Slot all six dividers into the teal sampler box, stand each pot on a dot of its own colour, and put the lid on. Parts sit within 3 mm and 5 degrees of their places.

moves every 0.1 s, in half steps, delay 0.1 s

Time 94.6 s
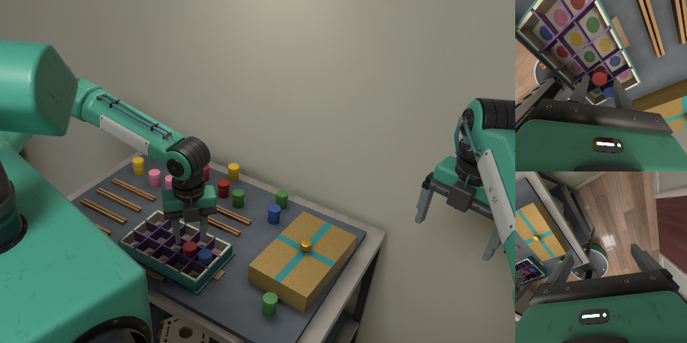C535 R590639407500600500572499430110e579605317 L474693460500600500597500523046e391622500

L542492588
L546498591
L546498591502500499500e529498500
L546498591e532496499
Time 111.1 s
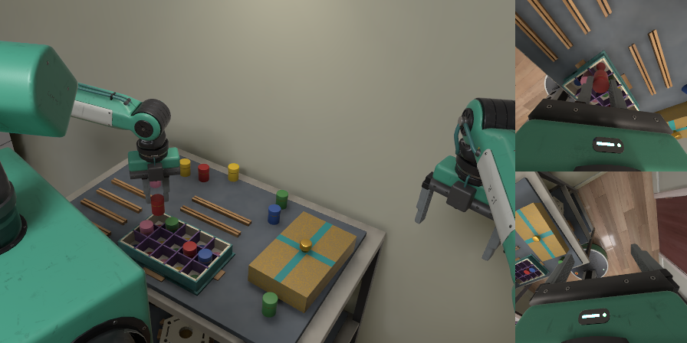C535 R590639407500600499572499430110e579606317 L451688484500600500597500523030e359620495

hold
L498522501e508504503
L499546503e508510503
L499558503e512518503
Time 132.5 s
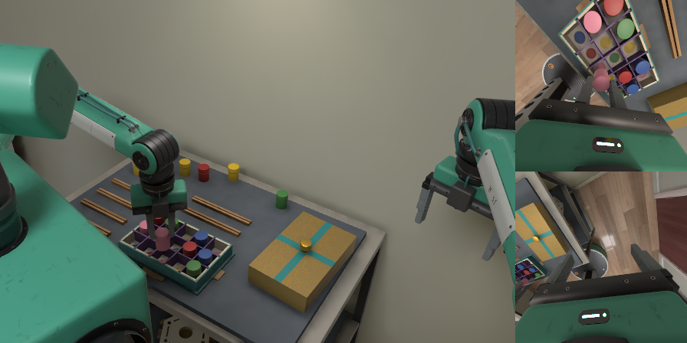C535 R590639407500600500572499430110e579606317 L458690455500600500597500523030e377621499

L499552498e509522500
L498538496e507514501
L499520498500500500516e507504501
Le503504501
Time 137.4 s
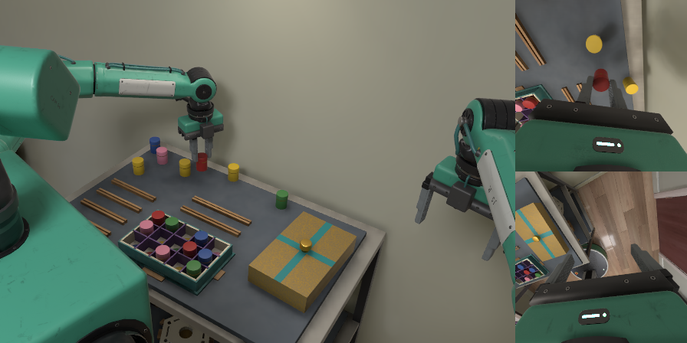C535 R590639407500600500572499430110e579606317 L473689533500600501585499552030e386621500

L465480397498514501500
L465492393498514501500e458492495
L467498392498512501500
L466498390498512501500
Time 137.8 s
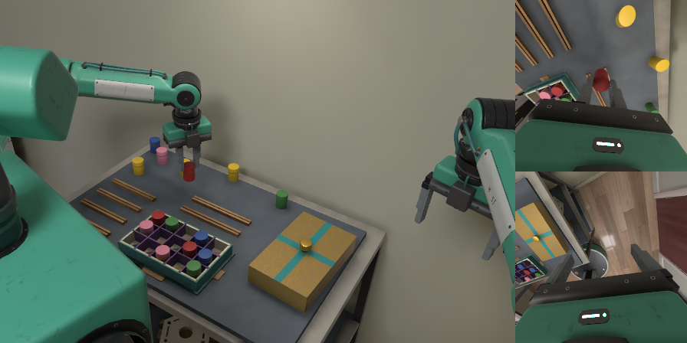C535 R590639407500600499572499430110e579606317 L466685512500600501590499544030e374619499

L464500391498514501500
L464500391498514501500
L464500391498514501500e480498496
L464500391498512501500e483496497
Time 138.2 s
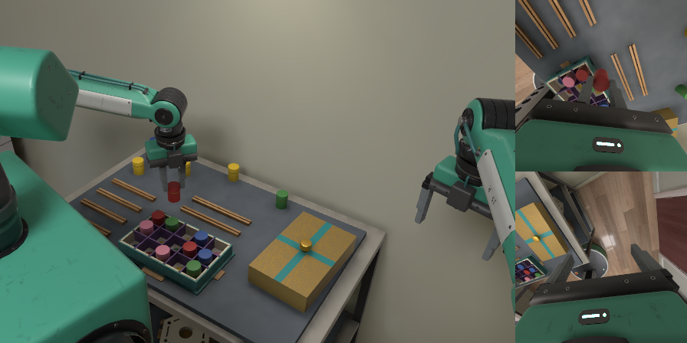C535 R590639407500600499572499430110e579606317 L458685488500600501594500534030e365619497

L464500391498512501500e490500498
L463504394498512501500e493506499
L470506410500512500500e503504501
L477510429498510501500
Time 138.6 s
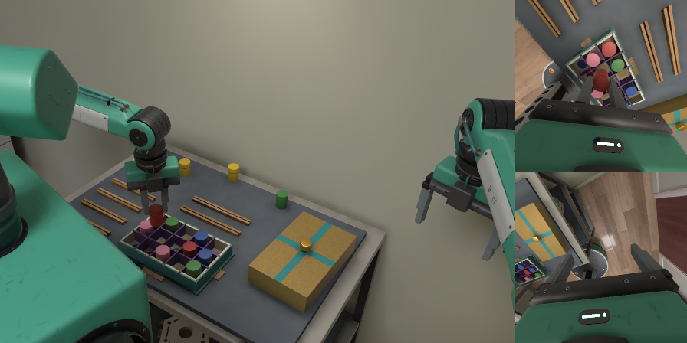C535 R590639407500600500572499430110e579606317 L451685469500600501596500527030e363619496

L486510454
L490512474
L495508489
hold
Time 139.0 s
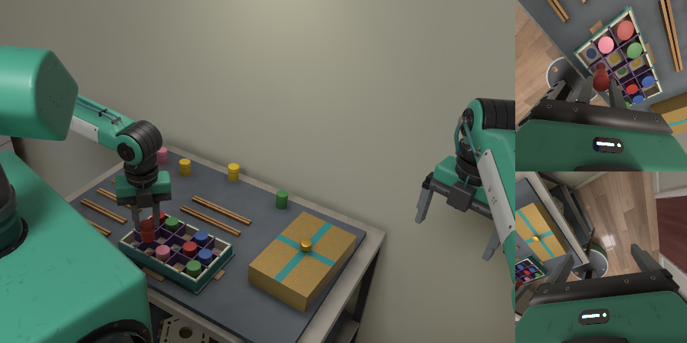C535 R590639407500600500572499430110e579606317 L449688460500600500597500524030e364620497

hold
hold
L499522498
L499546498502500499500
L498558496
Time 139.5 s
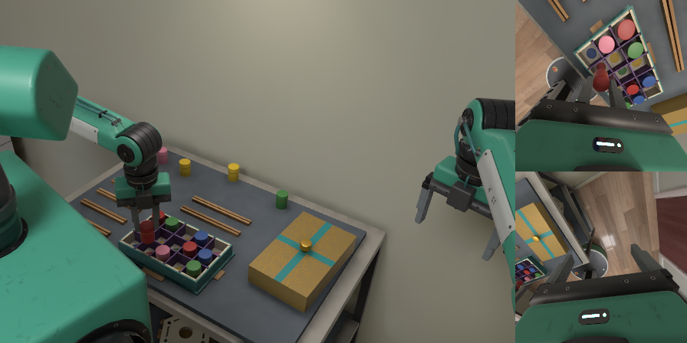C535 R590639407500600500572499430110e579606317 L449691460500600500597500524030e365622497

L499554498
L497538499
L497520499500502500516
L499506498
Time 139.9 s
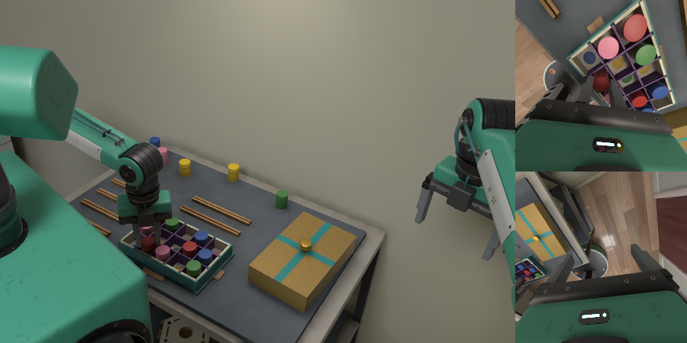C535 R590639407500600500572499430110e579606317 L449701460500600500597500524030e366626497

hold
hold
L499492498
L499468498
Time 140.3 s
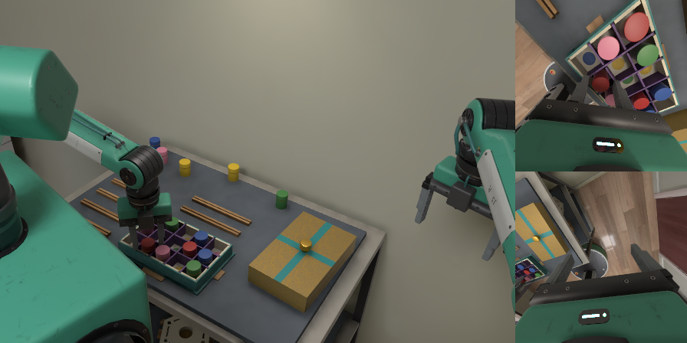C535 R590639407500600500572499430110e579606317 L449702460500600501597500523046e366626497

Re500498504 L503446503500498500500e498472501
L528446518500496500500
L557464534500494500500
L577482549500490500500
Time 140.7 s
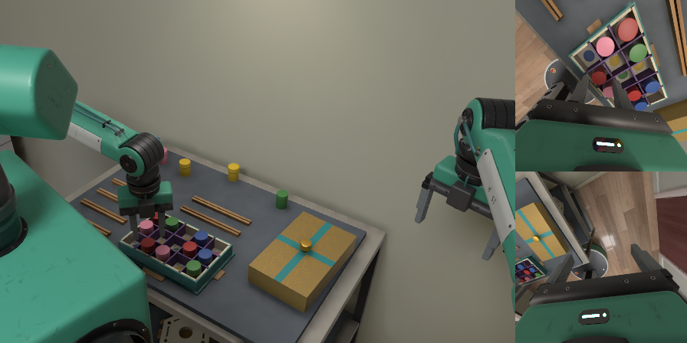C535 R590639407501600500572499430110e579605317 L451693462500600501597500524046e367622497

L586492555500490500500
L589496556502490499500e572498509
L588498554502488499500e573494506
L587498557501488497500e578498502
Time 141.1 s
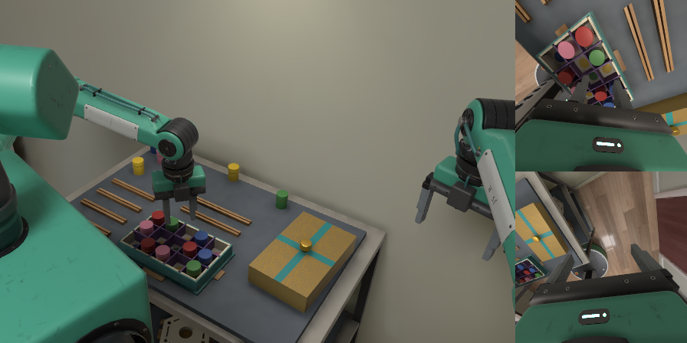C535 R590639407500600499572499430110e579606317 L471691474500600500595500532046e384621500

L587498557501488497500e579504500
L587498557502488499500e580506497
L587498557502488499500e583504493
L589498556502488499500e584504491
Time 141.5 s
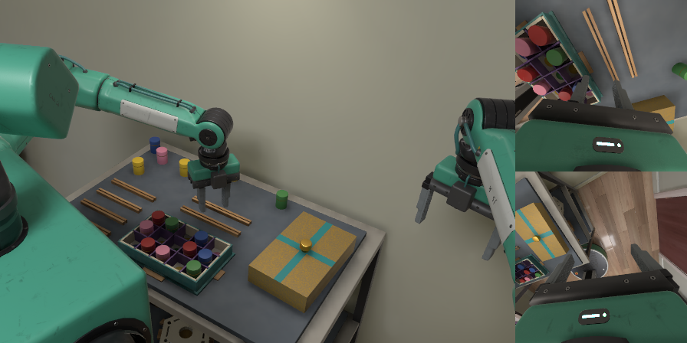C535 R590639407501600500572499430110e579605317 L489691487500600500592500540046e400621500

L587498557502488499500e581506485
L586498555502490499500e584506482
L587498557501490497500
L587500557501488497500
